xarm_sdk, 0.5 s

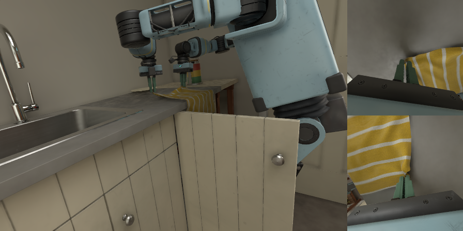R 467 -83 948, 1 17 -99, 100 -8 0, 2. L 529 122 957, 5 0 -100, -63 -77 -3, 8. Base. Camera -94 836 1064, 56 -78 -26, -83 -55 -12
right.set_servo_cartesian([467.1, -82.5, 948.4, -179.8, -9.6, 85.2])
right.set_gripper_position(19)
left.set_servo_cartesian([529.0, 121.7, 957.0, -178.4, -2.1, -39.5])
left.set_gripper_position(60)
base.move(0.0, 0.0, 0.0)

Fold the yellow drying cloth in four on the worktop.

right.set_servo_cartesian([546.1, -89.9, 940.0, -187.8, -9.5, 86.6])
right.set_gripper_position(0)
left.set_servo_cartesian([609.0, 115.5, 944.5, -173.9, -8.6, -39.9])
left.set_gripper_position(47)
base.move(-0.1, 0.0, 0.0)
